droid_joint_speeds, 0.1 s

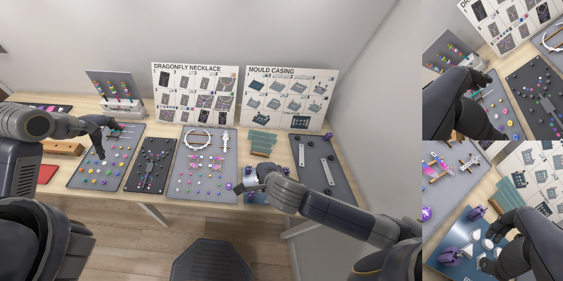R joints 63 53 -117 130 8 -90 65, 363 -156 96, 1 -16 -99, 100 6 0, 31, tips 15 24 124, 24 70 125, 6 70 126, -10 40 65, -22 40 58. L joints 89 53 -62 119 58 -92 9, 403 369 229, 0 0 -100, -100 0 0, 96, tips 15 12 123, 21 -106 124, 4 -106 125, -13 -107 122, -28 -104 102. Torso joints 660. Base. Camera 107 8 664, 60 5 -80, 9 -100 0

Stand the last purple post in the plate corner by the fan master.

[0.25, 0.40, 0.44, -0.38, 0.58, 0.52, -0.57, 0.68, 0.000, 0.000, 0.000, 0.000, 0.000, 0.000, 0.000, 0.000, 0.000, 0.000, 0.000, 0.000, 0.000, 0.000, 0.000, 0.00, 0.00, 0.00, -0.01, 0.00, 0.00, -0.01, 0.00, 0.000, 0.000, 0.000, 0.000, 0.000, 0.000, 0.000, 0.000, 0.000, 0.000, 0.000, 0.000, 0.000, 0.000, 0.000, 0.000, 0.000, 0.000, 0.00]
